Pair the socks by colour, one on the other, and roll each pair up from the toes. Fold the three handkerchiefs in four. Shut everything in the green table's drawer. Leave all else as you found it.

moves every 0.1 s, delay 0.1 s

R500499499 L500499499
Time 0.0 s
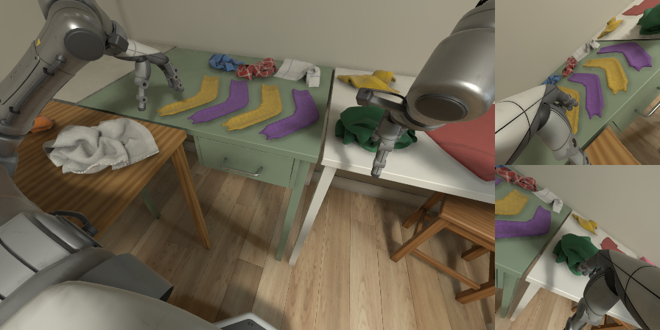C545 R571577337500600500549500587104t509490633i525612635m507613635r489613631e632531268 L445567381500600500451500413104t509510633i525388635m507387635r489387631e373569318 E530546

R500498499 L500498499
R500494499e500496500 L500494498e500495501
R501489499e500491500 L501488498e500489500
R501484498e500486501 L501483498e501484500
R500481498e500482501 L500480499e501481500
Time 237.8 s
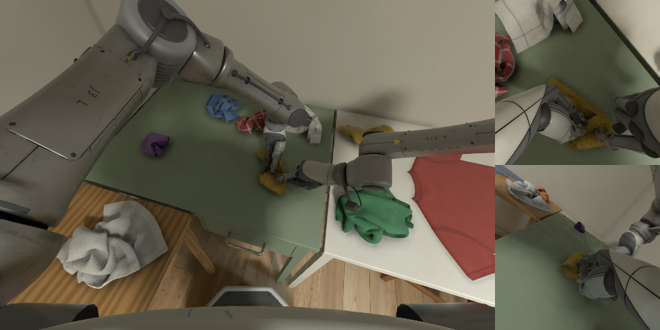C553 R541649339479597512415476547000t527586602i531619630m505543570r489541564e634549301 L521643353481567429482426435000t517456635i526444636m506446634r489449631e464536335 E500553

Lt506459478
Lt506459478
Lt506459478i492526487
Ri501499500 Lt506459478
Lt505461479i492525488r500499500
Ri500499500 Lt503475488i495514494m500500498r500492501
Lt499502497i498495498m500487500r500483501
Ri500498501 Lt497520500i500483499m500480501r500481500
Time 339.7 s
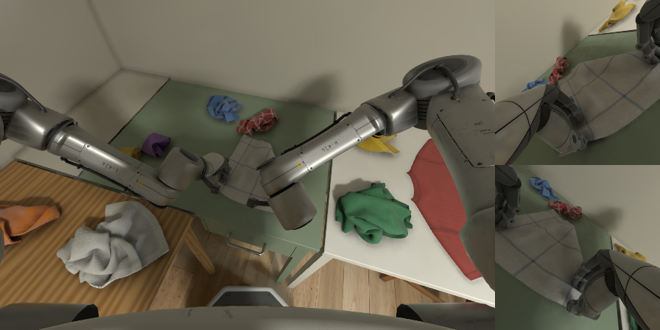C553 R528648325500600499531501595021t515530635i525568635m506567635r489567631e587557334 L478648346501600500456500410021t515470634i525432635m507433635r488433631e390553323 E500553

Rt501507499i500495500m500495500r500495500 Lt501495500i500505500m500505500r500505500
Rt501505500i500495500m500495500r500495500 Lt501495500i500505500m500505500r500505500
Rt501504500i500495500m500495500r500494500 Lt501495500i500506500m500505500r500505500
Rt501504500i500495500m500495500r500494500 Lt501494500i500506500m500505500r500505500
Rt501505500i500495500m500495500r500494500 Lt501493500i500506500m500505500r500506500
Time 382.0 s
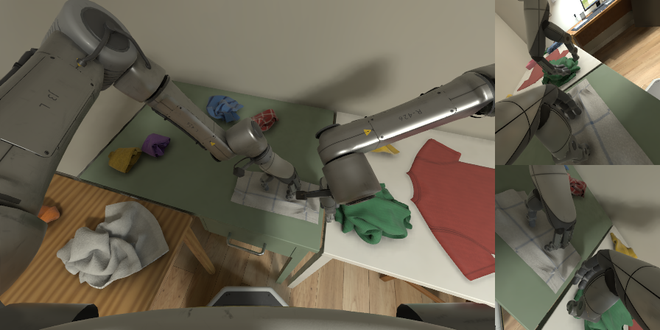C553 R553636313516594471518526595030t515528634i525574635m506574635r489575632e613538321 L525649337500600499404501527055t513485634i525413635m507413635r489413632e438539338 E500553

R489514502e486511510
R491514502
R493512502
R495510501
R496509501 Lt500501500
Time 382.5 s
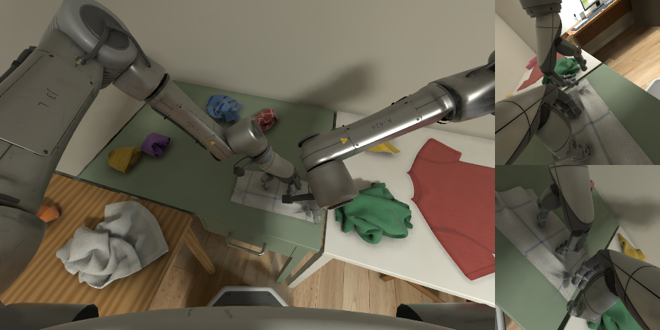C553 R549643315516594471518526595030t515528634i525574635m506574635r489575632e608544325 L525648337500600500404500527055t513485634i525413635m507413635r489413632e438538338 E500553

R498508500 Lm499497502
R499508500
R500506500
R500504500
R500502498
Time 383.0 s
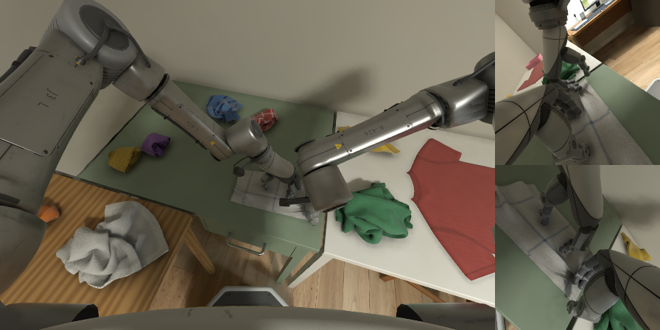C553 R549646315516594471518526595030t515528634i525573635m506574635r489575632e607547326 L525648337500600499404501527056t513485634i525413635m506413635r489413632e438539338 E500553

R501502496i500501501 Lm500497501
R503501495
R504501494
R504502493i500502501
R504502493
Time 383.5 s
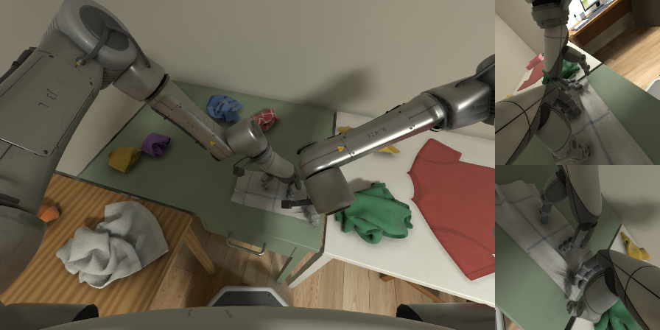C553 R550646314515595472518525595029t515528634i525572635m506574635r489575632e608547325 L525648337500600499404501527056t513485634i525413635m506413635r489413632e438539338 E500553

R505502493i500503501 Lm501497502
R505502493 Lm501497501
R504502494
Ri500503501
hold
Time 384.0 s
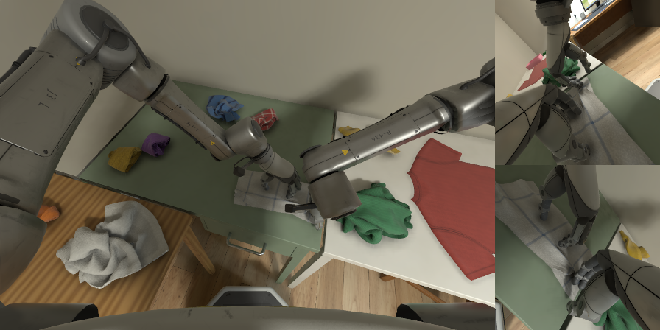C553 R551646312515595472518525595030t515528634i525573636m506574635r489575632e609547324 L525648337500600500404501527056t513485634i525413635m507413635r489413632e438539338 E500553

hold
R502502496
R503502494i500503500 Lm500498501
R505502493
R505502493 Lm499498501
R505501493
R505501493
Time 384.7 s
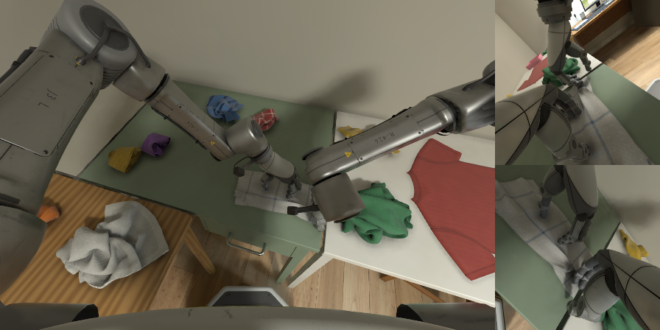C553 R552646310515595472518525595031t515528634i525576635m506574635r489575632e610547323 L525648337500600499404501527056t513485634i525413635m507412635r489413632e438539338 E500553

R505501494i500500501 Lm500499501
R505501494
R505501494i500499500
R505500494
R504497496 Lt500501499m499500501
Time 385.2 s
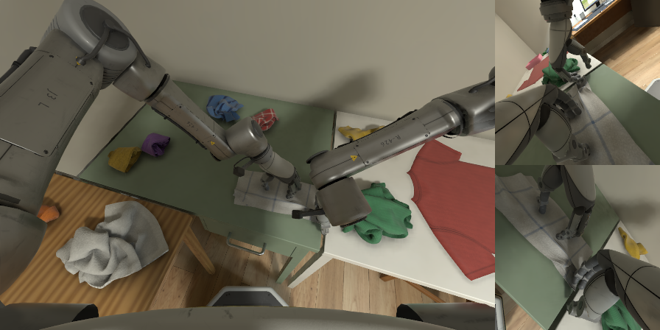C553 R555646308515595472518526595031t515528634i525575636m506574635r489575632e612547322 L525648337500600499404501527056t513485634i525413635m507412635r489413632e438539338 E500553

R503492497
R501486498
R500482499 Lt500500501
R502481502
R504481503
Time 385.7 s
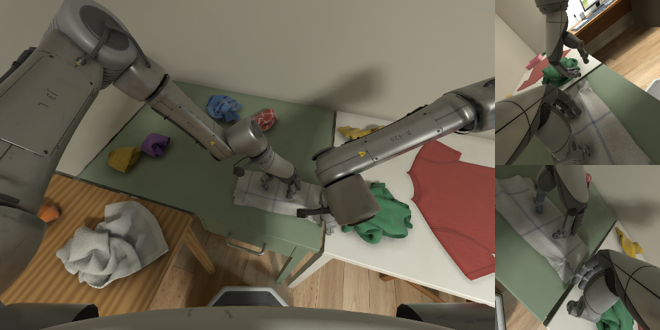C553 R556640307515594471518526595030t515528634i525574636m506574635r489575632e615541320 L525648337500600499404501527056t513486634i525413635m506413635r489413632e438539338 E500553

R506480506
R509479509
R511478512 Lm500500501
R512478513
R508486508
